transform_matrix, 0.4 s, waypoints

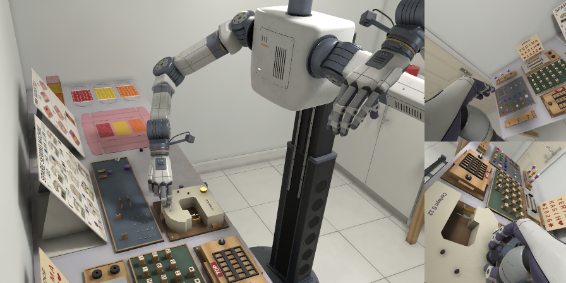R 482 -46 67, 0 -1 -100, 39 92 -1, 26, tips 14 26 124, 24 67 126, 6 67 125, -10 41 65, -22 39 59. L 320 473 535, 0 0 -100, -100 0 0, 96, tips 15 12 123, 21 -106 124, 4 -106 125, -13 -107 122, -28 -104 102. Base. Camera 939 921 859, -48 -74 -48, -85 53 4
right matrix: -0.921 0.389 0.003 0.482 0.389 0.921 -0.007 -0.046 -0.005 -0.005 -1.000 0.067; gripper: 0.026; thumb: 0.014 0.026 0.124; index: 0.024 0.067 0.126; middle: 0.006 0.067 0.125; ring: -0.010 0.041 0.065; little: -0.022 0.039 0.059
left matrix: 0.001 -1.000 0.000 0.320 -1.000 -0.001 0.001 0.473 -0.001 0.000 -1.000 0.535; gripper: 0.096; thumb: 0.015 0.012 0.123; index: 0.021 -0.106 0.124; middle: 0.004 -0.106 0.125; ring: -0.013 -0.107 0.122; little: -0.028 -0.104 0.102
base: 0.000 0.000 0.000

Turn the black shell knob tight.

right matrix: -0.954 -0.300 0.003 0.483 -0.300 0.954 -0.003 -0.046 -0.002 -0.004 -1.000 0.068; thumb: 0.015 0.026 0.124; index: 0.023 0.067 0.126; ring: -0.010 0.040 0.066
left matrix: 0.001 -1.000 0.000 0.320 -1.000 -0.001 0.000 0.473 0.000 0.000 -1.000 0.535
